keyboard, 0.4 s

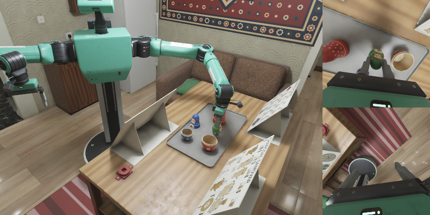R -578 526 778, 0 100 0, -95 0 -30, 110. L 342 742 951, 1 100 0, -47 0 -88, 35. Base. Camera 860, 1 56 83, 100 -2 0

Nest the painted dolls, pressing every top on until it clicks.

L> a92 r28 w5 e5 x10
